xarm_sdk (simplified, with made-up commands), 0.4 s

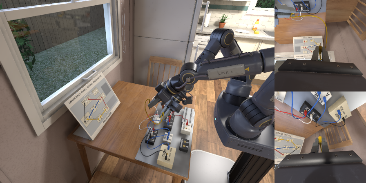R 479 218 206, 40 52 -75, -77 63 3, 10. L 514 346 386, 59 0 -81, 9 99 7, 11. Base. Camera 381 903 837, 29 -78 -56, -93 -36 2
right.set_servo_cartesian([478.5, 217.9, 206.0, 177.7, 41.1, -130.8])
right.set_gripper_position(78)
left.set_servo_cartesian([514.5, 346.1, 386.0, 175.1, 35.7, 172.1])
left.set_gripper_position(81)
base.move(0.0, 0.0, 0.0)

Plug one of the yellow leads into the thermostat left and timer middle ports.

right.set_servo_cartesian([389.3, 221.6, 188.4, 179.0, 42.2, -124.8])
right.set_gripper_position(1)
left.set_servo_cartesian([450.7, 374.3, 311.3, 173.8, 37.4, 175.2])
left.set_gripper_position(0)
base.move(-0.2, 0.0, 0.0)
